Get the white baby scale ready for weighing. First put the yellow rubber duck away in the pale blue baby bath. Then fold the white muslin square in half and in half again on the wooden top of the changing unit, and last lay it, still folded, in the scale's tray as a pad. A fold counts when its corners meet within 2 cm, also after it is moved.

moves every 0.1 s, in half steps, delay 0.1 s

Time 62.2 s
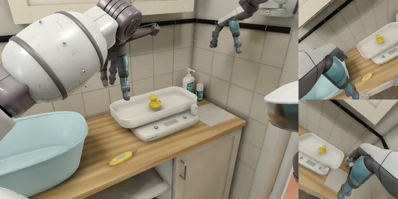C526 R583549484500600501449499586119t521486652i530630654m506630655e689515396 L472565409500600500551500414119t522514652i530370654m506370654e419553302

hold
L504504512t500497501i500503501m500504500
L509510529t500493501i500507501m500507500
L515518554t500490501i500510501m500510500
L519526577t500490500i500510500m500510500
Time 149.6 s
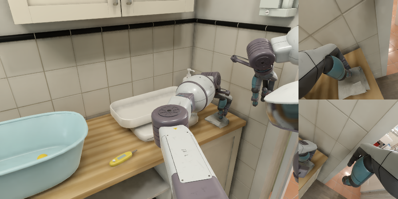C526 R617601454500600500582500557023t521528654i522589655m509554593e697521394 L596648499499600494423495436000t521450653i525431656m509444579e516592392

hold
hold
L499500502
L501500503t502481493i503520492m500501503
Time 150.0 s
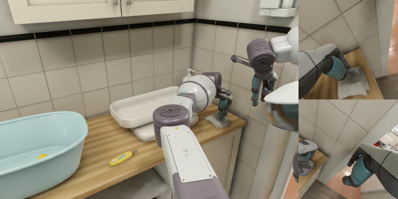C526 R617601454500600500582500557023t521528654i522589655m509554593e697521394 L596648499498600494424495435000t521450653i525431656m509444579e516592392

L504498501t501495497i501507497m500500507
Lt501501499i501502499m500503510
L500494500t501506500i500498500m500501510
L498490499t501504500i500498500m500500507
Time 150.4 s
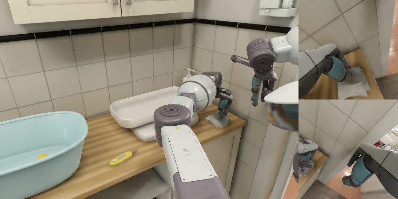C526 R617601454500600500582500557023t521528654i522589655m509554593e697521394 L597647499498600494424495435000t521452653i525431655m509447589e517592392

L496476499503500497500t501507500i499495500
R500502500500498500500 L493462495505500493500t500502500i499498500
R495506502500492500500 L482452490508500490500t500504500i499496500
R490512505500486500500 L473450480512500485500t499506500i499494500e414490484
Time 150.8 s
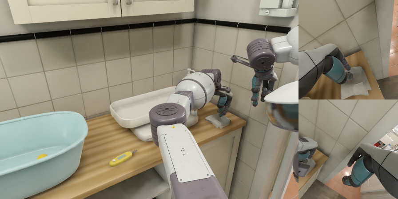C526 R616602455500600500580500559023t521528654i522589655m509554593e697522394 L595641498502600497424500435001t522457653i524427655m509446593e510590391

R484520509500476500500 L452460468516500480500t500509500i499491500e377506469
R480526514500468500500 L431470454519500475500e349516453
R478532515500464500500 L416482443523500470500e332530434
R478532515500464500500 L410486438524500468500
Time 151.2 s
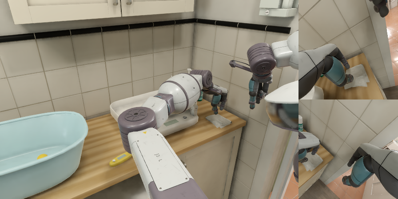C526 R613607457500600499567500575023t521528654i522589655m509554593e699526396 L584633490518598512426521437013t521466653i523418655m509446593e481591382

R478532515502462501500 L408490436522500468500
R478532515502462501500 L410490436522500468500e374578406
R478532515502462501500 L411492439524500468500e389580401
R478532515499462502500 L415492442523500470500
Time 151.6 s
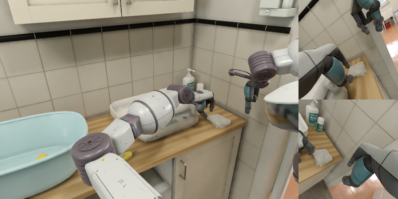C526 R608613460501600500544500590023t521528654i522589655m509554593e702532398 L566630478538588529434548442014t521466653i523418655m509446593e454605363

R479532516499462502500 L430494452517500476500
R479532516499462502500 L453496466510500482500
R479532518502462501500 L476500483506500489500
R479534518502462501500
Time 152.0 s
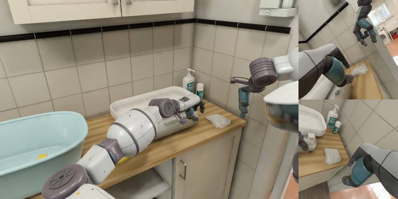C526 R603620464501600500518500598023t521528654i522589655m509554593e705539399 L556629471548579538441561447014t521466653i523418655m509446593e444618350

R479532516501464503500
R480530514499466502500
R485524512499472502500 L500500500
R488518509499480502500
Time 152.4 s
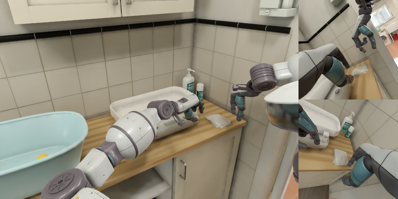C526 R599626467501600500494500600023t521528654i522589655m509554593e706544400 L556629471549579538441562448014t521466653i523418655m509446593e445619349

R494510504501490503500
hold
hold
hold
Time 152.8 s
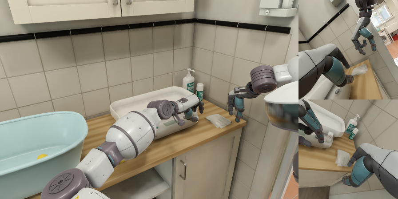C526 R599627467500600500489500599023t521528654i522589655m509554593e707546400 L556629471549579538441562448014t521466653i523418655m509446593e445619349

R511496487500506500500 L509502505499504504500t500497500i500504500
R526490475500514500500 L518506509497510509500t500498500i500503499
R540486465500518500500 L532508511496516518500t501491498i502510497m500500498
R548484460498522499500 L540508514494520523500t500499500i500501500m499500500e541468553
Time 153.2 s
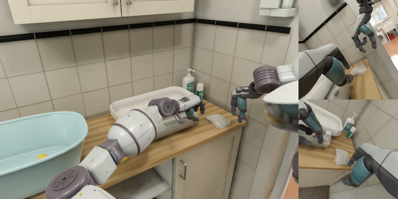C526 R603625463500600501497499600023t521528654i522589655m509554593e712551397 L559630472546582533434557450008t522463653i524423654m509446592e448618354

R550482456498524499500 L545510518491524524500t500498500i500502500e551460560
R548482455498524499500 L544510520491526524500t500491498i501508498m500500498
R543484462501520498500e532578482 L545514518491526526500t500502501i500499501m500500501
R537488468499516497500e523606495 L546514519492524527500t500501500i500499500m500500501
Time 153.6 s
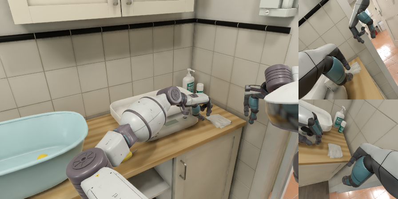C526 R612622454499600501513499599023t521528654i522589655m509554593e720566392 L567633475536591520418541461000t522457652i524428653m508446591e460610367

R522494480499510497500e509578503 L546512519492524527500t499505502i499494502
Re501524503 L546512519491526526500
L547512517491526526500
L547512517492524527500e591444554
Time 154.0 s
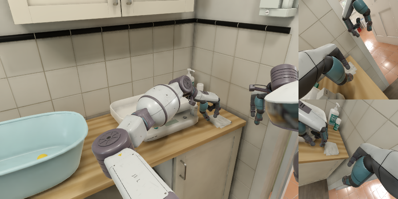C526 R615621452500600500517500599023t521528654i522589655m509554593e722576392 L576636478521597509406523476007t521462654i524423655m508446593e477602379

L549516517492524527500e595434549
L547516517493524525500e604442548
L545522516494522523500
L537530515496516518500
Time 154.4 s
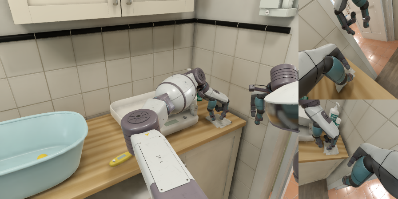C526 R615621452500600500517500599023t521528654i522589655m509554593e722575392 L585640481505600501400505492007t521462654i524423655m508446593e498592388

L528536512497508509500
L516536510499504504500
L507524505
hold
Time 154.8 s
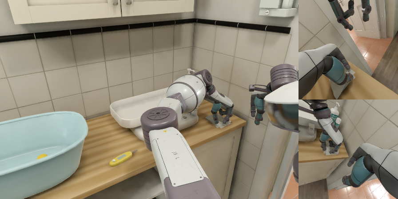C526 R615621452500600500517500599023t521528654i522589655m509554593e722576392 L589647483500600500400500497007t521462654i524423655m508446593e508594390

hold
hold
L500510500500496500500
L501518503500494500500
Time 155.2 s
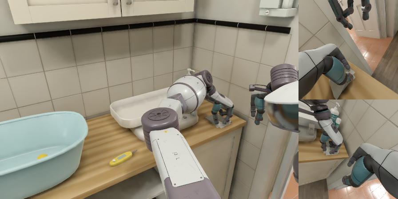C526 R615621452500600500517500599023t521528654i522589655m509554593e722576392 L589647483500600500400500495007t521462654i524423655m508446593e507594390

L501522503
L501518503
L500516500
L500510500t500499500
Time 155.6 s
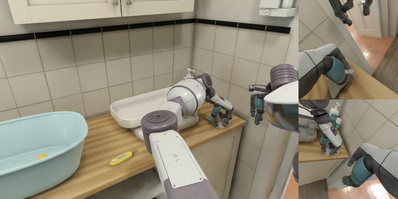C526 R615621452500600500517500599023t521528654i522589655m509554593e722575392 L590651483500600500400500494007t521462654i524423655m508446593e507596390

L501506498500494500500
L501506498500486500500t500498500i500501500e478492496
L501506496500480500500t501498499
L501506496500476500500t502497499i500501500
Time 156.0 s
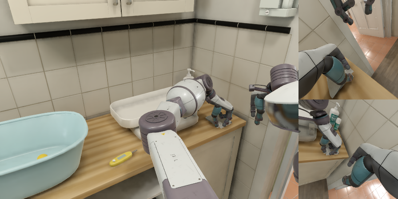C526 R615621452500600500517500599023t521528654i522589655m509554593e722575392 L590651483500600500401500486006t520461654i524424655m508446593e504595389

L502506494500472500500t502497499
L502506494500472500500t501499500
L499506496500476500500
L501506496500480500500t500501500
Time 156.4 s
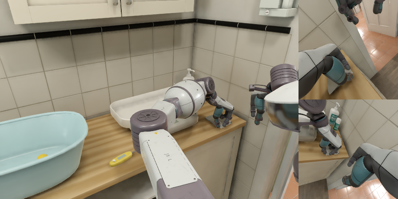C526 R615621452500600500517500599023t521528654i522589655m509554593e722575392 L590651482500600500405500467003t522459653i524425655m508446593e497593388

L501506498500488500500
hold
Li500498500
hold
L500502500i500497501
L500490500
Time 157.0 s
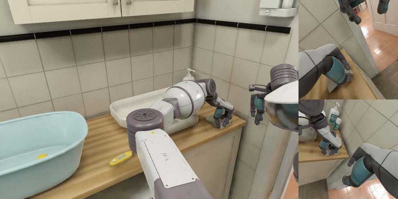C526 R615621452500600500517500599023t521528654i522589655m509554593e722575392 L590651482500600500407500462004t522459653i524425654m508446593e495592387

L501474503500498500500t500497499i500503499m500500499e501480503
L506466513502496494500t500500501i500501500m500500501e500482500
L511470523505492487500
L517480536509488482500m500500501
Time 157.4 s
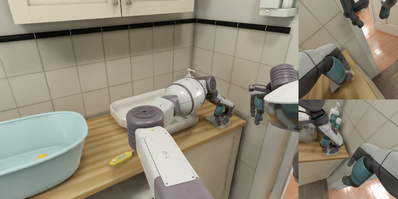C526 R615621452500600500517500599023t521528654i522589655m509554593e722575392 L591646484503600501408503461003t522459653i524425655m508446593e495590387

L519490541509486480500
L525504538508490484500
L525516530505494491500
L515520516
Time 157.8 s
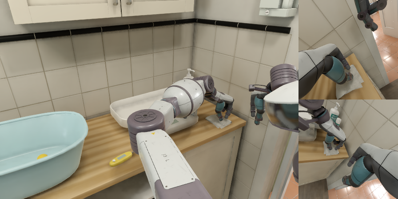C526 R615621452500600500517500599023t521528654i522589655m509554593e722575392 L596645492514599507413516454004t522460654i524424655m508446593e499595388

L502522501503498499500
L489516490e479504495
L485506484e471498492
L483500483e471498492
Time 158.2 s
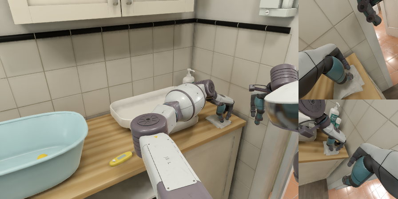C526 R615621452500600500517500599023t521528654i522589655m509554593e722576392 L596648492515599508413517453004t522460654i524424655m508446593e496597387

L485502482e472502490
L486504485e476500491
L488506487e481500493
L492506493e491502497
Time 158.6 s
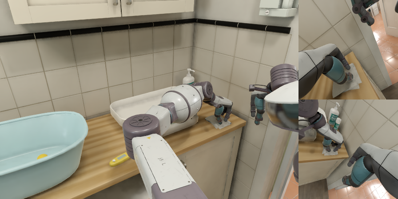C526 R615621452500600500517500599023t521528654i522589655m509554593e722575392 L593649488515598509413517453004t522460654i524424655m508446593e491597385

L497506497e496504499
L500506500e500504500
L502500501e502500501
L501488503t500501500e502494501
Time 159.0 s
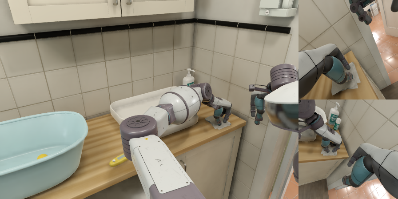C526 R615621452500600500517500599023t521528654i522589655m509554593e722575392 L592650488515598509413517453003t521459654i524424655m508446593e491597385

L505476504e507488505
L508466507e511478506
L514464514497496503500
L519468524495490507500
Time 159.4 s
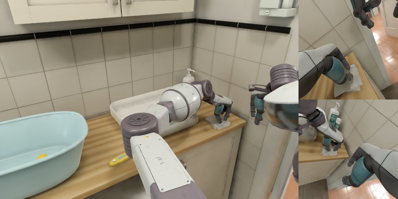C526 R615621452500600500517500599023t521528654i522589655m509554593e722575392 L594645489515599508413517453004t521460654i524424655m508446593e493593386

L525474530495488509500
L523480530495488509500
L518484526497490508500
L510490514
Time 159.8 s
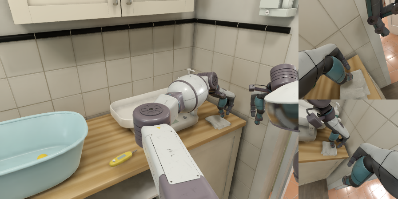C526 R615621452500600500517500599023t521528654i522589655m509554593e722575392 L598639494509599505417510446004t521460654i524424655m508446593e504587390

L504496506501498503500
hold
hold
hold
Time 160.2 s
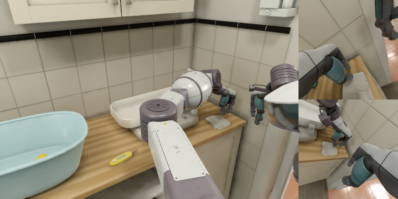C526 R615621452500600500517500599023t521528654i522589655m509554593e722576392 L599639496507600505417509444004t521460654i524424655m508446593e505586390

hold
L497508501497504503500t500502500i499497500
L496516505495508507500t500506500i499494500
L497522509494512511500t500508500i499492500
L499526510493514513500
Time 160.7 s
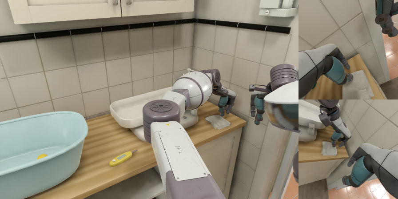C526 R615621452500600500517500599023t521528654i522589655m509554593e722575392 L598641496503600502414504448012t521465654i523419655m508446593e510587391

L497528508494512511500
L499526504495508507500
L497526501499504504500
L499526502499502502500e509506499
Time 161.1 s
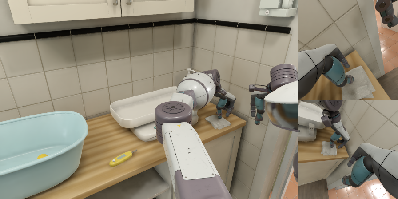C526 R615621452500600500517500599023t521528654i522589655m509554593e722576392 L597647497498600499411498454017t521468654i523416655m508446593e518590392

L500526500
L502522501
L500516500
hold
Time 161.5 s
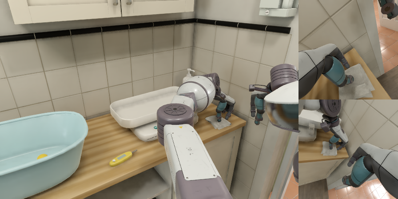C526 R615621452500600500517500599023t521528654i522589655m509554593e722576392 L597651497498600499411498454016t521468654i523417655m508446593e519591392

hold
hold
L498510499t500495500i500504500
L494510498t500493500i500505500
L492512497i501506500
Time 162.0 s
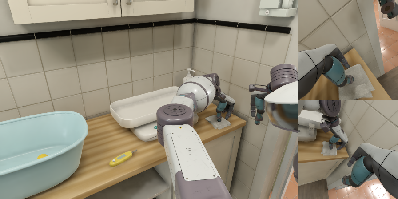C526 R615621452500600500517500599023t521528654i522589655m509554593e722576392 L597651497498600499411498454014t521466654i523417655m508446593e518591392

L492512497t500494500i501508500
L491512497t500495499i501509499
L491512497t500495500i501511499
L488512498t500495500i501510499
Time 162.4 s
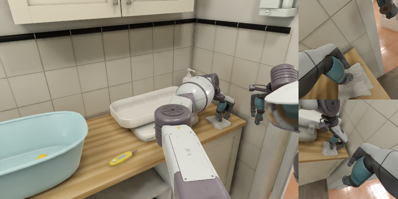C526 R615621452500600500517500599023t521528654i522589655m509554593e722576392 L597650497499600499411499454005t521459653i523421656m508446593e516591392

L490512499i501509499
L490512499t500495500i501509499
L491512497t500495500i501509499
L491512497t500495500i501509499
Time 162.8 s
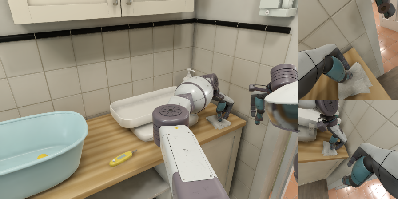C526 R615621452500600500517500599023t521528654i522589655m509554593e722576392 L595650496499600499411498454000t521454654i524427656m508446593e514592391

L492512497t500494499i501510498
L494512500t501494499i502511497
Lm500500499
Lt502486495i503517494m500500497
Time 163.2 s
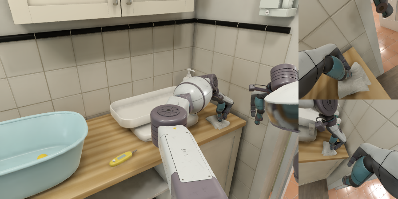C526 R615621452500600500517500599023t521528654i522589655m509554593e722575392 L595651496498600499411498454000t521451654i524430656m508446593e514591391

L496510501t503478491i505526490m500501496
L496504501t503475490i505529488m500500496
L496494501m500500496
L496478499m500500496
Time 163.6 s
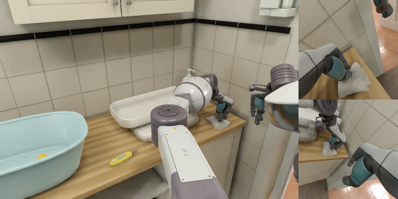C526 R615621452500600500517500599023t521528654i522589655m509554593e722576392 L594650496498600499411498454000t521450653i524431656m508446589e513591391

L496462499m500500496
L495452496m501500496e492468499
L493448495500498500500m501500496e486466497
L487448493501496498500m500500496e469468491
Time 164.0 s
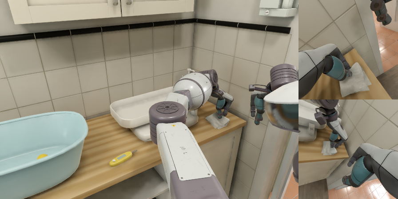C526 R615621452500600500517500599023t521528654i522589655m509554593e722576392 L593643495498600499411497454000t522450653i525431656m509446583e511586391

L482446491501494496500e462470493
L481450489501494496500m500499498e459470490
L484456490501494498500m500499498
L492476493m500499498
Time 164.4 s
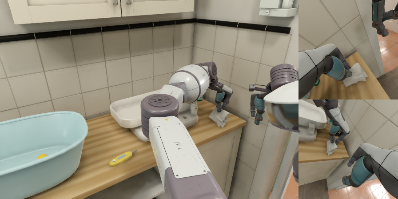C526 R615621452500600500517500599023t521528654i522589655m509554593e722576392 L590632494499600500413500451000t522450653i525431656m509445580e504579389

Lm500499499
hold
hold
hold
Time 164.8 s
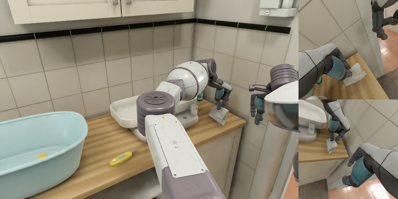C526 R615621452500600500517500599023t521528654i522589655m509554593e722575392 L589630493500600500414500450000t522450653i525431656m509444578e503579389

hold
hold
L502500501
hold
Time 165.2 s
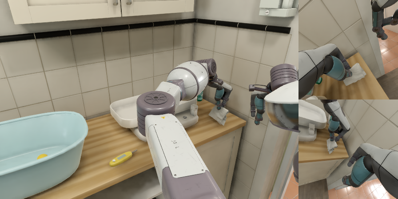C526 R615621452500600500517500599023t521528654i522589655m509554593e722575392 L589630493500600500414500450000t522450653i525431656m509444578e504579389

hold
hold
hold
hold
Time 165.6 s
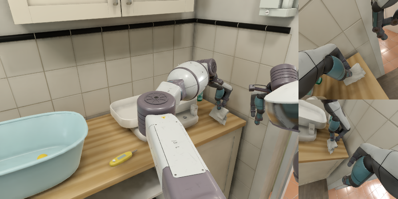C526 R615621452500600500517500599023t521528654i522589655m509554593e722576392 L590630493500600500414500450000t522450653i525431656m509444578e504579389

hold
hold
L498498499501498498500
L491488490501492498500
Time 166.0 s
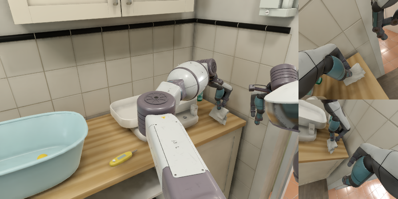C526 R615621452500600500517500599023t521528654i522589655m509554593e722576392 L590630493500600500414500450000t522450653i525431656m509444578e503579389

L480474480500486500500
L466458471500476500500
L456448461500468500500
Re500500500 L449452458500462500500e422426462
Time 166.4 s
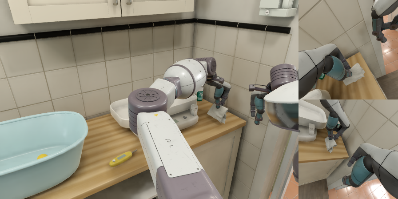C526 R615621452500600500517500599023t521528654i522589655m509554593e722576392 L585624489500600500421500439000t522450653i525431656m509444578e491571385

L448464460498460499500e434424459
L449478465498460499500e446430462
L450486467500462500500
L451492470500462500500
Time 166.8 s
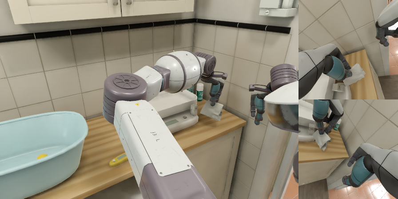C526 R615621452500600500517500599023t521528654i522589655m509554593e722575392 L574617481500600500441500419000t521450653i525431656m509444578e478556376

L451496472498460499500
L451498472498460499500e473450467
L450500474500460500500e478448467
L450500474499462502500e484450469
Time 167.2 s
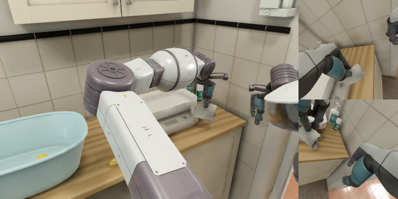C526 R615621452500600500517500599023t521528654i522589655m509554593e722576392 L564616475500600500466500406000t521450653i525431656m509444578e472546369

L449500476499462502500
L448500479500460500500
L443502482500460500500
L441502487498460499500e478498484
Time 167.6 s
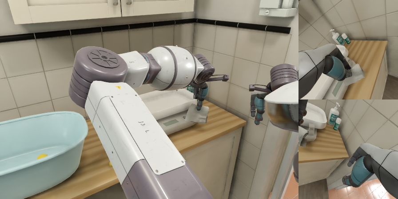C526 R615621452500600500517500599023t521528654i522589655m509554593e722576392 L553616470501600501494501400000t521450653i525431656m509444578e468539364

L438504491497460501500e474514489
L434506500499460502500e484508492
L430506507499462502500e494496494
L426506516499462502500e496496494
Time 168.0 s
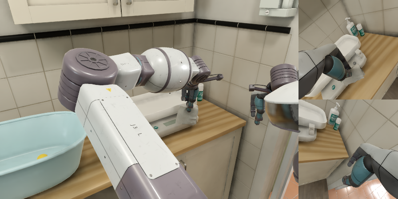C526 R615621452500600500517500599023t521528654i522589655m509554593e722576392 L539617469501600501522500403000t520450653i525431656m509444578e464540361

L425508524499464502500
L433510533499470502500
L444510539500478500500e509508512
L454512547500486500500e514510515
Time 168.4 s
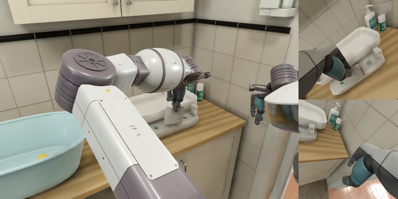C526 R615621452500600500517500599023t521528654i522589655m509554593e722576392 L525619474500600500545500410000t520450653i525431656m509444578e464542362

L462510552499492502500
L468512554499496502500
L472510554500498500500
L473512552500498500500e519524524
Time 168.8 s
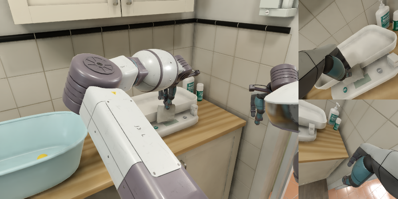C526 R615621452500600500517500599023t521528654i522589655m509554593e722575392 L517621485500600499550499413000t520450653i525431656m509444578e467547367

L473510552500498500500e522522523
L476510551498500499500e522526523
L474512550499500497500e520528522
L476514549499500497500
